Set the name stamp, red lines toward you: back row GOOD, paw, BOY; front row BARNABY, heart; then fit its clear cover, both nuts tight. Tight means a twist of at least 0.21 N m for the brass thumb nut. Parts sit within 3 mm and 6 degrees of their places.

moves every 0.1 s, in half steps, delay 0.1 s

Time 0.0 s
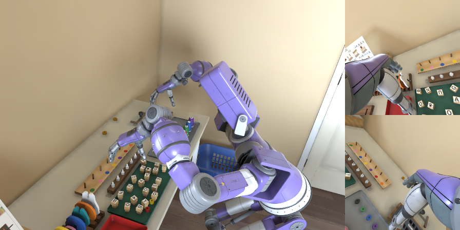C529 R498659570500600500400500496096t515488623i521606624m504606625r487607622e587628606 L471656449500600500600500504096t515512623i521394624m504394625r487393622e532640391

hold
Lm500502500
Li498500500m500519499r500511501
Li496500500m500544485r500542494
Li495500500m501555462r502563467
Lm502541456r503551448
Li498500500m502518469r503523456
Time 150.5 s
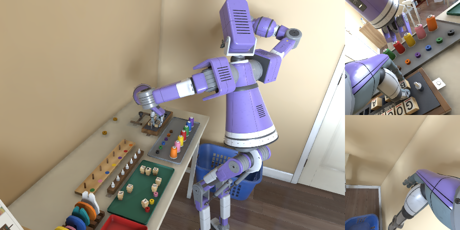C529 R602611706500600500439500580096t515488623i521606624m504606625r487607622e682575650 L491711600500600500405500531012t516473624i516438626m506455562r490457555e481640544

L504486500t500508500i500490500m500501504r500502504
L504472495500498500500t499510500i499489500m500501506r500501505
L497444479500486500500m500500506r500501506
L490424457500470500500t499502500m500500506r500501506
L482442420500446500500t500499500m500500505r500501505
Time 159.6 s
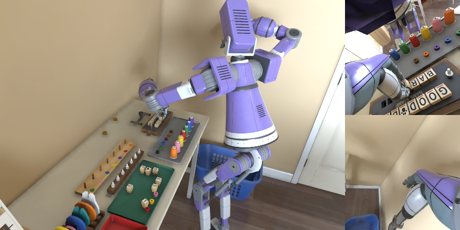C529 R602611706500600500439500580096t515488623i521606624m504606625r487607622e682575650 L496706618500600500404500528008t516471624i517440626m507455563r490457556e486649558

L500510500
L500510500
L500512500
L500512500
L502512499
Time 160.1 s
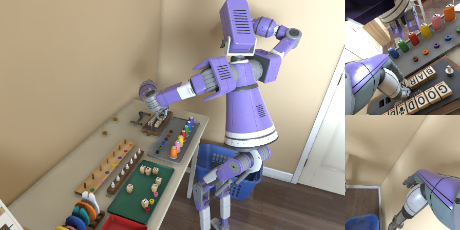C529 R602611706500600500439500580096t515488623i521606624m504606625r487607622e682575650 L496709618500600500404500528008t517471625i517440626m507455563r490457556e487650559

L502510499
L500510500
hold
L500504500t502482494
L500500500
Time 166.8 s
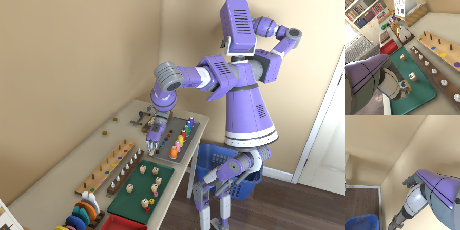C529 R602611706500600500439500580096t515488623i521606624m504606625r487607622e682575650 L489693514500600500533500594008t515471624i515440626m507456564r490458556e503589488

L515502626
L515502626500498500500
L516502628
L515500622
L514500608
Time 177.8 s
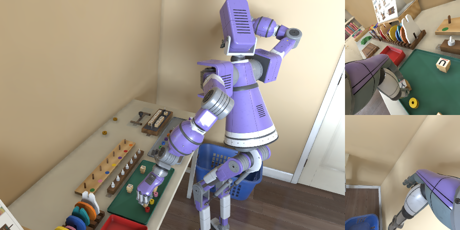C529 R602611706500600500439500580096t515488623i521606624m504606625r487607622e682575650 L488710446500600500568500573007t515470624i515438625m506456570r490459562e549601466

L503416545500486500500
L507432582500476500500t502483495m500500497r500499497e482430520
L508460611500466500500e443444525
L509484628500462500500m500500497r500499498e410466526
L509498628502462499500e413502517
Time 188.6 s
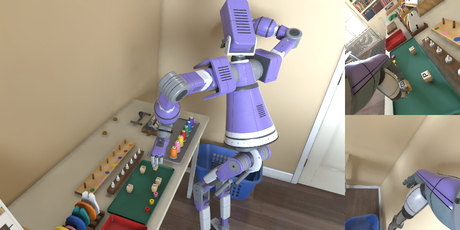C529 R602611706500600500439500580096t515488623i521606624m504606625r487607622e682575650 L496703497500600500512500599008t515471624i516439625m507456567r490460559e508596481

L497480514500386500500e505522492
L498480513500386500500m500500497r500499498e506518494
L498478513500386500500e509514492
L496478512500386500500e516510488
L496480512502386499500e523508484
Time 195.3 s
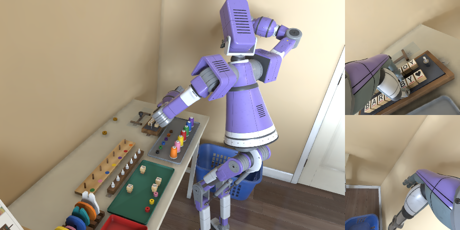C529 R602611706500600500439500580096t515488623i521606624m504606625r487607622e682575650 L499711629500600500596500471010t516471624i516438626m507455563r490457556e499666549

L503496501t500502500i499498500
L504486500t500504500i500495500
L502474499t500509500i500487499m500499504r500502505
L491458501t499507500i499490500m500501506r500501505
L478448502t499505500m500500506r500501505
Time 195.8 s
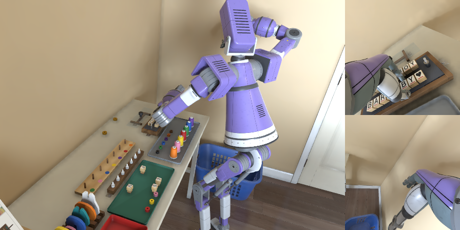C529 R602611706500600500439500580096t515488623i521606624m504606625r487607622e682575650 L500708629500600500596500471018t516477624i516431625m507455564r490458557e499666550

L466458502m500500505r500501505
L460476503m500501505r500501505
L473490502
L489496502m500501503e491490501
hold
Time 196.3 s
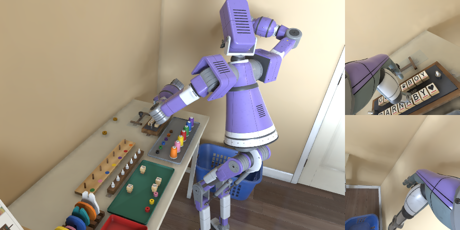C529 R602611706500600500439500580096t515488623i521606624m504606625r487607622e682575650 L492699629500600500596500471026t515482624i515425626m507456573r490459565e495662550

hold
hold
Lt500503501i501495501m499500504
Lt499512501i503485501m498495522
Lt500522500i506476500m498472543
Lt500526498i505477498m500448544
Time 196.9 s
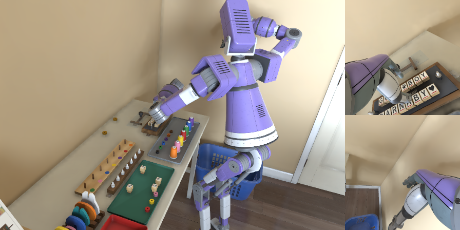C529 R602611706500600500439500580096t515488623i521606624m504606625r487607622e682575650 L492699629500600500596500471033t515486625i516419627m505457581r490459566e495661550

Li505486498m502448527
Lt500510498i504493498m501463507
Lm501483500
hold
L496502500t500498501i500502501m500504500
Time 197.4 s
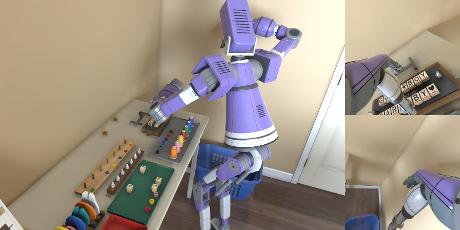C529 R602611706500600500439500580096t515488623i521606624m504606625r487607622e682575650 L492699629500600500596500471096t515512623i524396625m506396625r490459566e495661550

L478512502t500492501i500507500m500511500
L455520503t500488501i500511500m500512500
L418514507500502500500t500487501i500510499m500512500
L390506510i500510499m500512500
L387502509501502502500i500512500m500512500
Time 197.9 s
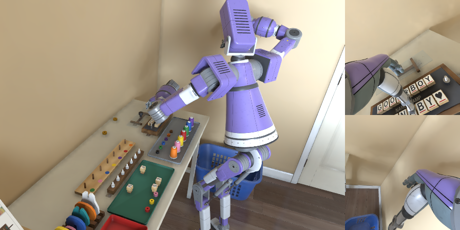C529 R602611706500600500439500580096t515488623i521606624m504606625r487607622e682575650 L484702630501600500595499470078t515501626i524408625m506408625r490459566e493660548

L409504508t500497498i500512500m500511500
L436504506t500492499i500506500m500505500
L460504503t500490500i500504500m500504500
L482504501t500499500i500501500m500501500
Lt500496500i500505500m500504499r500500499
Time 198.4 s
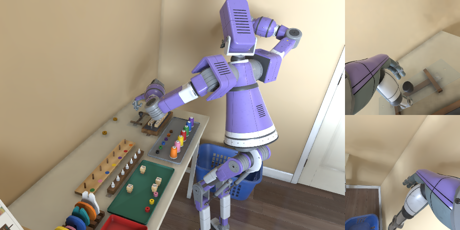C529 R602611706500600500439500580096t515488623i521606624m504606625r487607622e682575650 L462703632500600500595500469053t515490624i524421625m506421625r490459566e490656548

Lt500499500i500501500m500501500r500501500
Lt500495500
L501502502t500497500i500501500m500501500r500500501
L501514502m500502500e498498501
L503528501t500495500i500505500m500505500
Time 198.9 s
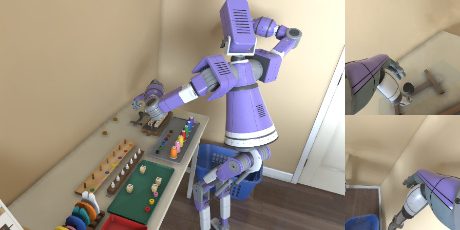C529 R602611706500600500439500580096t515488623i521606624m504606625r487607622e682575650 L462704632500600500595500469046t515485624i524424625m506424625r490460566e490656548

L502532499t500495500
L500526500t500495500i500504500m500505500
L500512500500502500500t500495500i500504500m500505500
L500504500t500495500i500504500m500505500
Lt500495500i500504500m500505500
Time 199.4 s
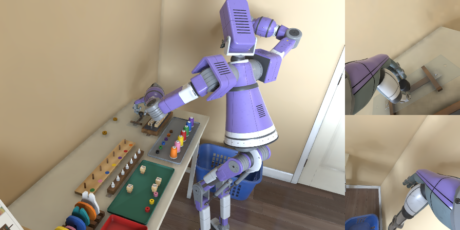C529 R602611706500600500439500580096t515488623i521606624m504606625r487607622e682575650 L462710632500600500595500469032t515479625i524431625m506431625r490460566e491657548

Lt500495500i500504500m500505500
Lt500495500i500504500m500499500
Lt499500500i500504500m500499500
Li500504500
Lt500491498i499503499m500505499r500500499
L500498500t501485496i499504498m500507498r500500497
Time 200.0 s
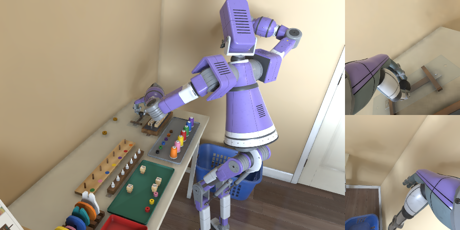C529 R602611706500600500439500580096t515488623i521606624m504606625r487607622e682575650 L462710632500600500595500468026t515476625i524436626m506433625r490460566e491657548

L500488500t501488497i499502499m500505498
L500474500t502488497i499505499m500506498r500500497
L498454501t502486496i499507498m499507497r500500497
L502440499t501485496m499508497r500500497
L513436495t501483496i499508498m500509497r500500497
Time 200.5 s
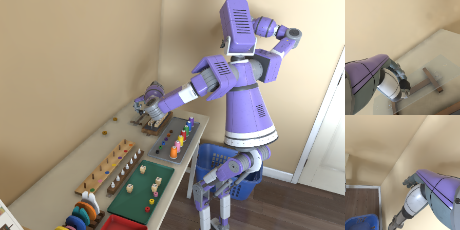C529 R602611706500600500439500580096t515488623i521606624m504606625r487607622e682575650 L462705632500600500595500468022t516473624i523435625m506435625r490460562e490655548

L531446489t501481494i499509497m500510496r500500497
L554466482t502479494i499510497
L576486475m499511496r500499497e502506485
L587500471e507512484
L585502470e512514488
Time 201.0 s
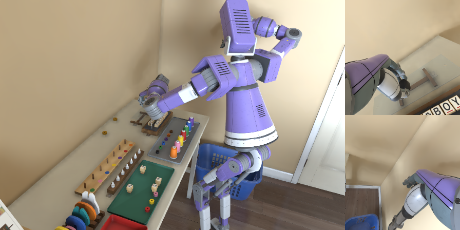C529 R602611706500600500439500580096t515488623i521606624m504606625r487607622e682575650 L472694629500600501595500468021t515472624i524436625m506435625r490459558e488654545

L575502474r500499499e514516492
L562504479e512516497
L543506486e509512499
L525504492
L510502497
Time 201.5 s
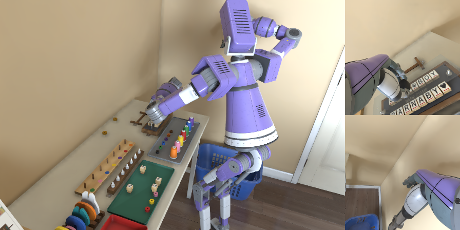C529 R602611706500600500439500580096t515488623i521606624m504606625r487607622e682575650 L490695623500600500595500468021t515472624i524436625m506435625r490458556e491658543

L503502498
hold
hold
L500500500
L500504500
L500506500500502500500
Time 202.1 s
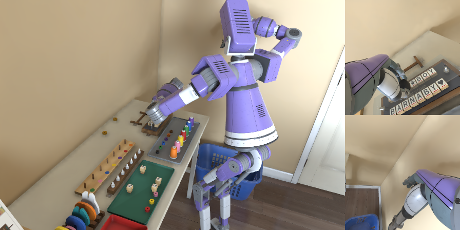C529 R602611706500600500439500580096t515488623i521606624m504606625r487607622e682575650 L491695622500600500595500468021t515472624i524436625m506435625r490458556e492658543

L502508499
L500510500
L500510500
L500510500
L500510500
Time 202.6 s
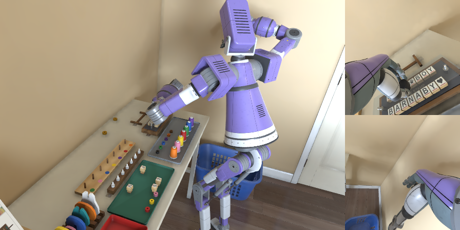C529 R602611706500600500439500580096t515488623i521606624m504606625r487607622e682575650 L492697622500600500595500468021t515472624i524436625m506435625r490458556e492659542

L500510500
L500510500
L500510500
L500508500
L500506500
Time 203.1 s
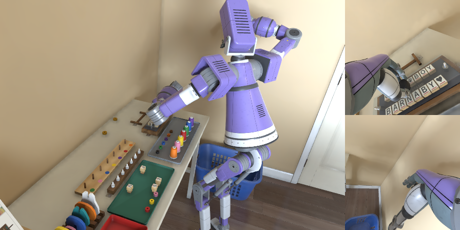C529 R602611706500600500439500580096t515488623i521606624m504606625r487607622e682575650 L491700622500600500595500468021t515472624i524436625m506435625r490458556e493659542

hold
hold
L500502500t501485496i499508498m500508497r500499500
Lt500495499i499503499m500503499r500499500
Lt500501500i500499500m500499500r500501500
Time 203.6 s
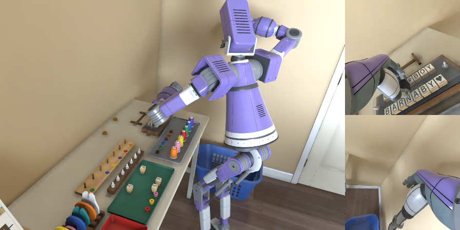C529 R602611706500600500439500580096t515488623i521606624m504606625r487607622e682575650 L491701622500600500595500468021t515472624i524436625m506435625r490457556e493660542

L500500500t500501500i500498500r500501500
L500498500t500501500i500498500m500498500
L500492500t500502500i500498500m500498500
L500472500t500505500i500495500m500494500r500500502
L497456499t500508500i500491500m500491500r500501505
L483460491r500501505
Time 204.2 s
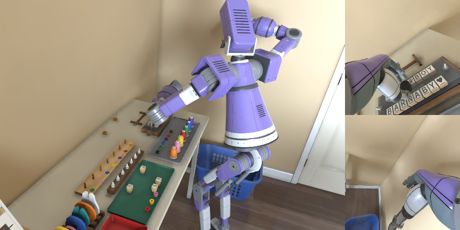C529 R602611706500600500439500580096t515488623i521606624m504606625r487607622e682575650 L491697622500600500595500468032t515477625i524431625m506430625r490458557e493659542

L464476479500502500500i500495500r500501506
L435490465500506500500m501499500r500501505e474456445
L412498450500508500500r500501504e471442424
L399500444500508500500e477436418
L396500443500510500500r500500501e483434421
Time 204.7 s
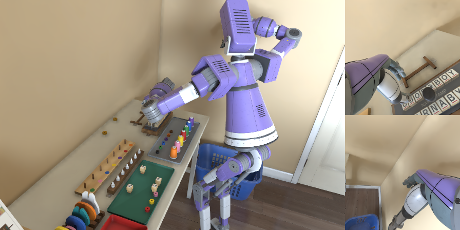C529 R602611706500600500439500580096t515488623i521606624m504606625r487607622e682575650 L477693614500600500593500464043t515483625i524424625m507424625r490460565e487650532

L396498443500510500500e487432431
L395500442500510500500
L396498443500508500500
L399498444500508500500
L399500444500510500500
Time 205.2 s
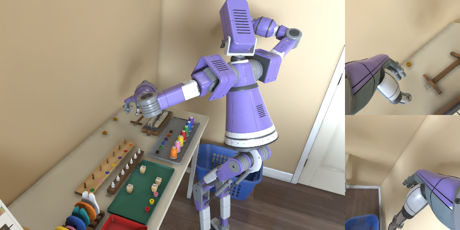C529 R602611706500600500439500580096t515488623i521606624m504606625r487607622e682575650 L450693599500600500590500456043t515483625i524424625m507424625r490460566e485634515

L397504445501510502500
L399520444501508502500
L400540446500508500500
L412558450500508500500
L428568462501506502500
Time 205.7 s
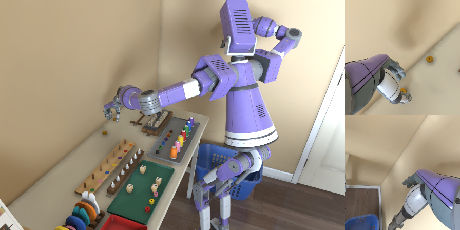C529 R602611706500600500439500580096t515488623i521606624m504606625r487607622e682575650 L423698584501600500586499449044t515483625i524424625m507424625r490460566e485629511

L451568473501504502500
L472558484
L490532495498502501500
L497512499
hold
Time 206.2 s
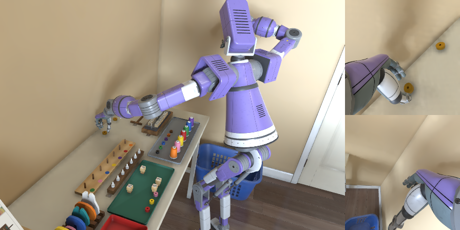C529 R602611706500600500439500580096t515488623i521606624m504606625r487607622e682575650 L414711579500600500584500446044t515483625i524424625m507424625r490460566e485637517

hold
L500516500t500497500i500502500m500503500
L500530500t500494500i500505500m500505500
L502532499m500505500
L500522500t500495500i500505500m500505500
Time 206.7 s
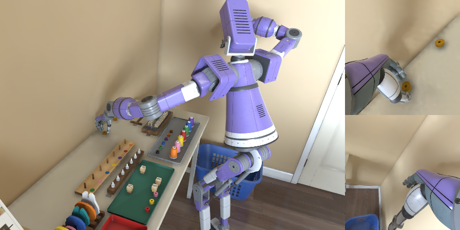C529 R602611706500600500439500580096t515488623i521606624m504606625r487607622e682575650 L414715579500600500584500446036t515479625i524427625m507428625r490460566e485639518

L501512502t500495500i500505500m500505500
L500504500t500495500m500505500
Lt500495500i500505500m500505500
Lt500495500i500505500m500505500
Lt499500500i500505500m500501500
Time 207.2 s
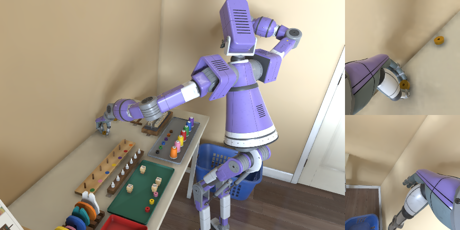C529 R602611706500600500439500580096t515488623i521606624m504606625r487607622e682575650 L414717579500600500584500446023t515473625i524434625m507434626r490460566e486641519

Lt500498499i499500500m500502499
Lt500492498i499502499m500504498
Lt501486497i499504499m499506498r500500497
L500496500t502483495i499506498m499507497
L501478502r500500497
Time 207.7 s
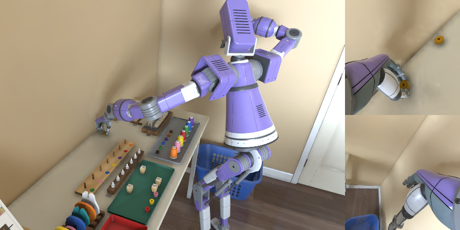C529 R602611706500600500439500580096t515488623i521606624m504606625r487607622e682575650 L414717579500600500584500446021t515471625i523436625m506435625r490460564e486641519

L503456501500498500500t501485496i499507498m500508497r500500497
L519442505500490500500t501486496i499508498e496456470
L545436508500480500500m500509497r500500497e498452462
L580428517500462500500e503454459
L608430524500448500500r500499497
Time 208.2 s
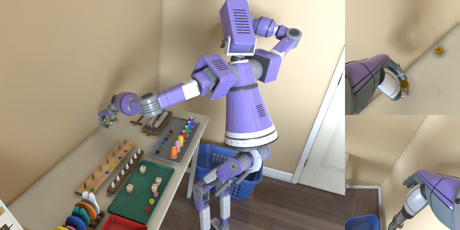C529 R602611706500600500439500580096t515488623i521606624m504606625r487607622e682575650 L420705580500600499589500455020t515471624i523436625m506435625r490460560e485633513

L622450529500440500500
L626482527502440499500
L626498527502440499500m500508497r500499499
L626500527499438498500
L624500528499440498500
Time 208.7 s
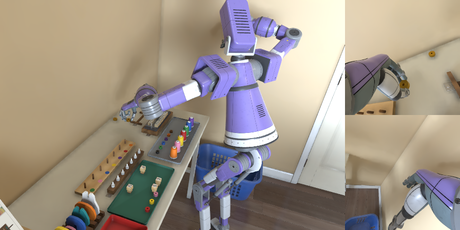C529 R602611706500600500439500580096t515488623i521606624m504606625r487607622e682575650 L452696587499600501600501505020t515471624i523436625m506435625r490458557e486635512

L622502529499442498500r499499499e514584582
L596502524499456498500e491526575
L571500521498468497500e464464568
L552500513498474497500e454432563
L541512506499478498500e470452551
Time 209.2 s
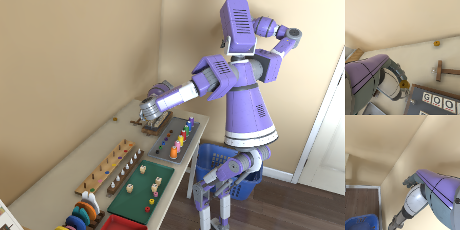C529 R602611706500600500439500580096t515488623i521606624m504606625r487607622e682575650 L476696593499600501590501545020t515471624i524436625m506435625r489457556e485646530

L532524502499484498500e489486537
L520524502498490497500e499504522
hold
L501502502
hold
